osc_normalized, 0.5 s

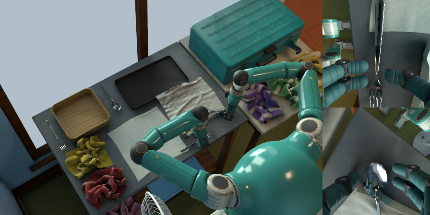R 435 -134 804, -12 16 -98, -62 76 20, 48, tips 0 -34 146, 12 31 147, -12 32 147. L 394 86 804, -5 -3 -100, 100 -1 -4, 21, tips 0 19 129, 12 -18 130, -12 -18 130. Base. Camera -211 707 2466, 43 -29 -85, -53 -85 2

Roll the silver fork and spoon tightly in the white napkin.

[-0.004, 0.000, -0.002, 0.014, 0.005, 0.011, 0.52, 0.000, 0.033, -0.003, 0.000, -0.045, 0.000, 0.000, -0.054, 0.000, 0.000, 0.000, 0.000, 0.000, 0.000, 0.000, 0.67, 0.000, 0.000, 0.000, 0.000, 0.000, 0.000, 0.000, 0.000, 0.000, 0.000, 0.000, 0.000]
